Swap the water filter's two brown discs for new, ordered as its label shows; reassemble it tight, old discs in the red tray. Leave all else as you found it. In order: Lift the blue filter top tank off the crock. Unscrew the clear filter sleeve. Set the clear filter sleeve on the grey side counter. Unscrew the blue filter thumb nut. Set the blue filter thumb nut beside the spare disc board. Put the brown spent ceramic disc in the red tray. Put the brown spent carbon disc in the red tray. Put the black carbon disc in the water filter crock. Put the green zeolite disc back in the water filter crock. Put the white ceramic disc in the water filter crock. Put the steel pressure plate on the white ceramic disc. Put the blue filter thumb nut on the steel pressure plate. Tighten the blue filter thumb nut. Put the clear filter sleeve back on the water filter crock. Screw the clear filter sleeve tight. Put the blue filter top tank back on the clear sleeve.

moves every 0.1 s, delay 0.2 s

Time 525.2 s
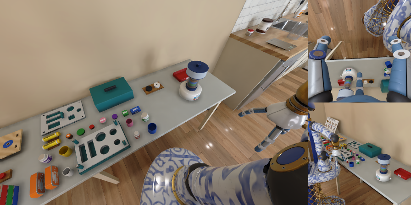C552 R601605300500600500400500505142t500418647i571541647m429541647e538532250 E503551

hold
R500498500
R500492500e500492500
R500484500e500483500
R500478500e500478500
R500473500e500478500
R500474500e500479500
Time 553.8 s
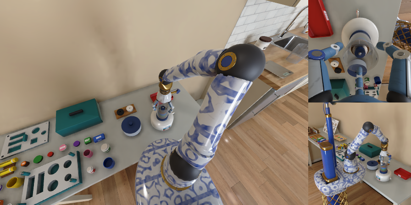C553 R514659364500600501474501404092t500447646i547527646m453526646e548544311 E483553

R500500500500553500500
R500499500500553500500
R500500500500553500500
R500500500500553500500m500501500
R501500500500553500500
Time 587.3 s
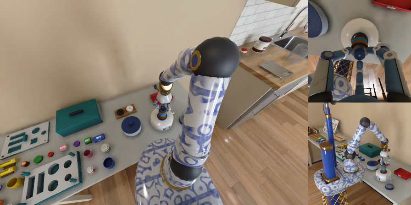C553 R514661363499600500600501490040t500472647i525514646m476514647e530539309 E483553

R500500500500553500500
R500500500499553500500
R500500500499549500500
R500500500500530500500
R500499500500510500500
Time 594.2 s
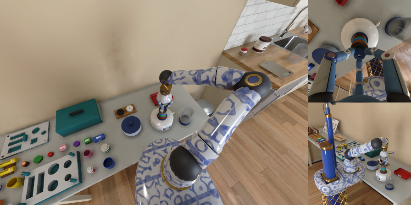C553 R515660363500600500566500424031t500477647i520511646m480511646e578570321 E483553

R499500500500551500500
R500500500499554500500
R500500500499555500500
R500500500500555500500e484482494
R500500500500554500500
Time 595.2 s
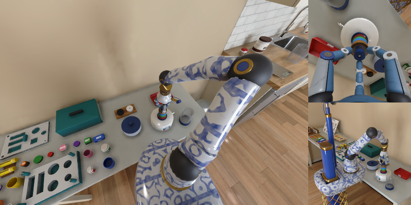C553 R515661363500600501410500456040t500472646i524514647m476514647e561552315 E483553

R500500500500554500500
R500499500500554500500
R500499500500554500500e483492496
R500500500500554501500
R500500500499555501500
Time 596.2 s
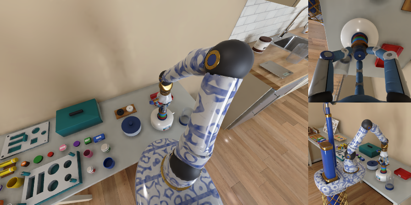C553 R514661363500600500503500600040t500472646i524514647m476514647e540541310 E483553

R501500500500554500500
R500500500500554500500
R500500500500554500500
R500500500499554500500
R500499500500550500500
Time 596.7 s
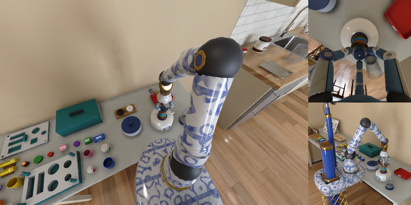C553 R514661363500600500592500540040t500472646i524514647m476514647e531540309 E483553

R500499500500532500500
Re502500500
hold
hold
R499500499500498500500t500502500i498499500m503498500
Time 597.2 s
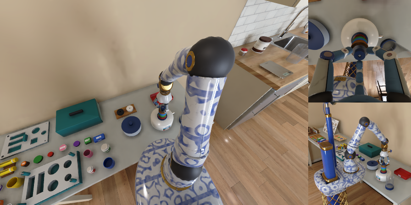C553 R514660363500600500598500482040t500472646i524514647m476514647e529539308 E483553

R500500500500497500500t500505500i496498500m505497500
Ri496498500m505497500
R500500500500499500500t500505500i496498500m506497499
Rt500505500i496497500m506497499
R500500500500498500500t500505500i496497500
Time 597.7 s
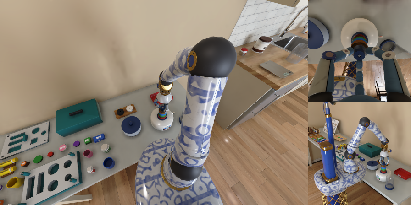C553 R514660363500600500599500485032t500476646i521512647m480511647e529539309 E483553

R500500500500491500500t500499500i496497500m501500500
R500500500500483500500t500503498i497498498m504498498
R500500500500472500500t500508497i492495496m510494495
R500500500500463500500t500510496i490493494m513494494
R500499500500455500500i489493494m513494494
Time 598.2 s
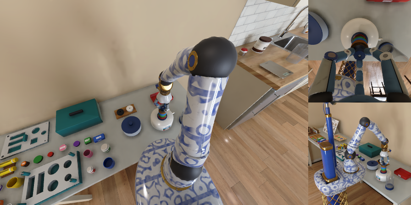C553 R514660363500600500600500498027t500478647i518511647m482510647e530539309 E483553

R500499500500449500500t500510496i488492494m514493493
R500499500500447500500t500511495i487491492m515492492e514502502
R500499500501445500500i486490492m516492492
R500499500500445501500t500511495
R500499500500446500500
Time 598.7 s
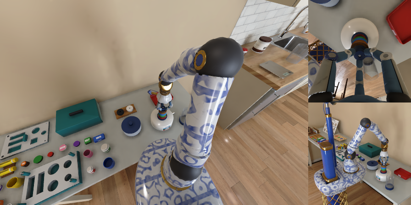C553 R514661363500600500559500581024t500480646i517511646m483509646e536540310 E483553

R500499500500446500500
R500499499500446500500e518505503
R500499499500446500500
R500499499500445500500
R500499499500445500500
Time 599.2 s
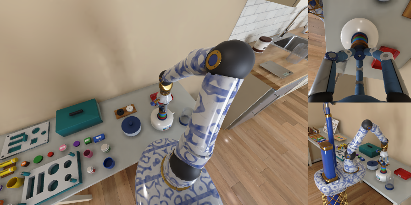C553 R514661363500600500462500592024t500480646i517510646m483510646e545543311 E483553

R500499499500446500500e521509504
R500499499500446500500
R501499499500446500500
R501499499500446500500
R501499499500446500500e524515505
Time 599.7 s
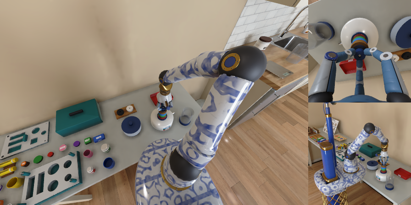C553 R514661363500600500401500515024t500480646i517511646m483510647e555548313 E483553

R501499499500446500500
R501499499500446500500
R501499499500446500500
R501499500501446500500
R501499500501446500500e521521506
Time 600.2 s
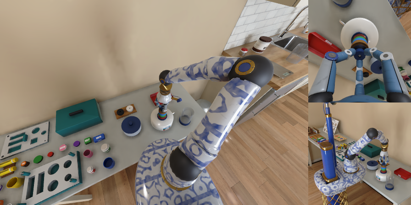C553 R515660363500600500428500430024t500480646i517511646m483510647e565555316 E483553

R501499500500446500500
R501498500500445500500
R501497500501445500500
R501497500501446500500
R501497500500449499500i487490493m517492491e512519505
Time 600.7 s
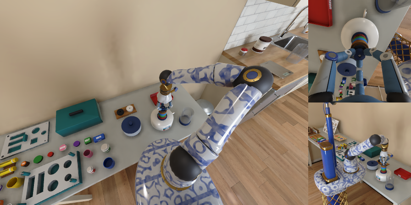C553 R515660363500600500532500405024t500480646i517511646m483509647e577567320 E483553

R501499500500468499500
R500500500500489500500
hold
hold
R501489500500509500500t500511496m515493492
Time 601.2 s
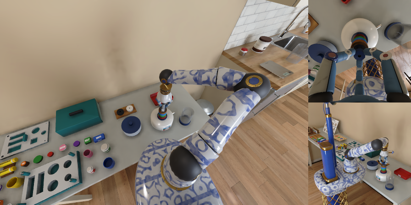C553 R515659364500600500580500439024t500480646i517510646m483510646e580573321 E483553

R499480501500516500500m516492492
R493483507500516500500t500511495
R484494514499515500500t500508497i490494495m510494495
R475510521499521500500i489495495
R468523527500529500500
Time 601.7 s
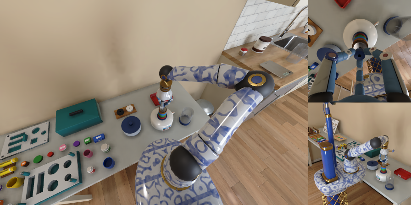C553 R513653365500600501568501426024t500479647i518509646m484510646e578568320 E483553

R466530529500534500500t500510496i487494494m511493495e465513536
R467534528500535500500t500511495i486493493m513492493e465518535
R468537527501536500500t500512495i484492492m514491493e464520532
R468539527501536500500m514491492
R469540526501536500500
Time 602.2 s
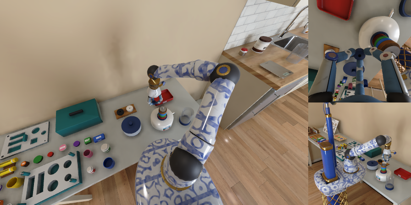C553 R498666378500600499521499402024t500480646i518510646m484510646e560574337 E483553

R471542525501536500500
R473543523501535501500
R475545520501533501500e469533517
R483543514501524500500e477531512
R491537507501513500500e485525508
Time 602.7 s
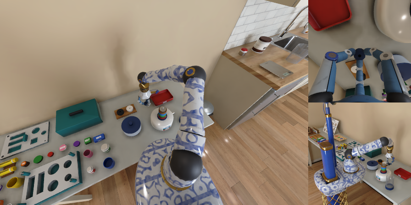C553 R482688392500600499456499410024t500480646i518510646m484509646e540588351 E483553

R497526503
R499515501
R500507500t500510496i487493494m512493494
Rt500508497i490494495m510494495
Ri489494495
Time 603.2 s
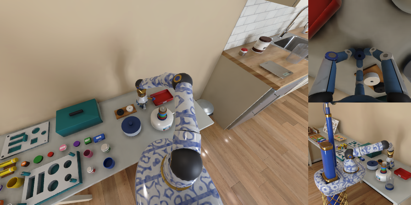C553 R477705396500600500436500423024t500480646i518510646m484509646e532600355 E483553

Rt500510496i487493494m512492494
R501500500500501500500t500511495i486492493m514491493
Ri485491492m515491492
Rt500510496i487493494m513493494
Rt500508497i490494495m510494495
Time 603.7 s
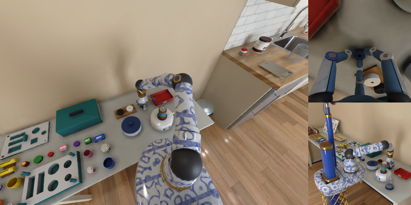C553 R477705397500600500435500424024t500480646i518510646m483510646e532600355 E483553

Rt500506498i492495497m508495497
Rt500502499i497498499m503498499
R500499500t500499500i501500500m499500500
Rt500499500i501500500
Rt500498500i501501500m499501500
Rt500498500i502501500m498501500
Rt500494499i505503499m494503499
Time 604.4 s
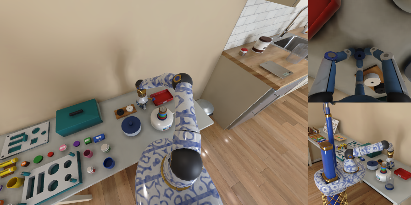C553 R477705397500600500435500424028t500478647i519511647m482510647e532600355 E483553

R500499500t500489500i509505500m490506500
R500495500t500485500i513508500m486508500
R500485499t500487500i512507500m487508500
R501475498
R506463495500502500500t500496500
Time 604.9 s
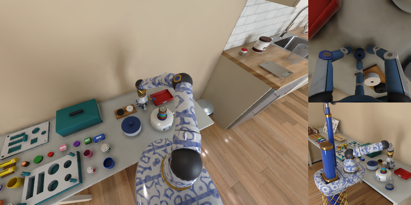C553 R477704397500600500435500424048t500467647i527516647m473516647e532599355 E483553

R512454490500503500500i502501500e519468488
R519453483500504500500
R525456478499506500500
R529459475499506500500
R531461473499506500500
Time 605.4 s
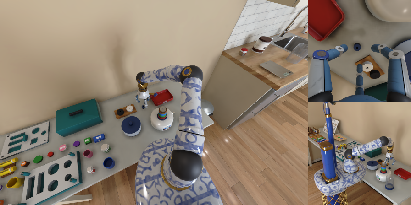C553 R483682391500600501432501427067t500459646i535520646m464521646e543579346 E483553

R532464472499506500500
R534467471498506499500e527469465
R536469469498506499500e526472461
R536471469499505500500e524473458
R532477472499504500500
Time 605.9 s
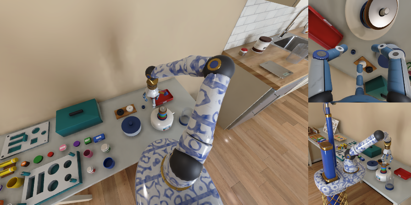C553 R498663378500600501424501435067t500459646i536520646m464521646e555563332 E483553

R527485476499504500500
R518494484
R509500492
R503502498
hold
